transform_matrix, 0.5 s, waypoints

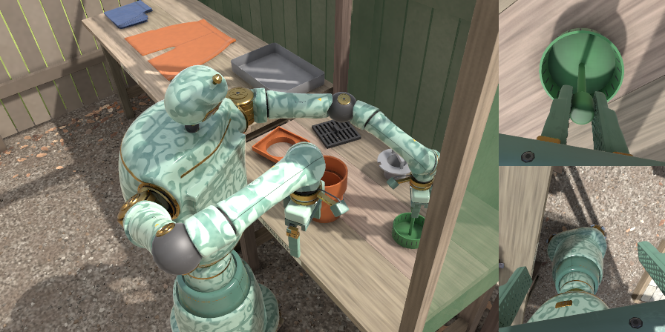R 442 -131 436, 0 0 -100, 0 -100 0, 110. L 621 316 123, 0 0 -100, -27 96 0, 21. Base. Camera 710 -743 1250, -40 63 -67, 88 46 -10
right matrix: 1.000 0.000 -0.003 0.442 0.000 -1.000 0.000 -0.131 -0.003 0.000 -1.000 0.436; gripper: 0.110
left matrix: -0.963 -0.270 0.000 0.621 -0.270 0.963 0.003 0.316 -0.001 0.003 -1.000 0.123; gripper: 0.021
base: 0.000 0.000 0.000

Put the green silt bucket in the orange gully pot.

left matrix: -0.994 -0.109 0.003 0.596 -0.109 0.994 0.001 0.316 -0.003 0.001 -1.000 0.272; gripper: 0.000
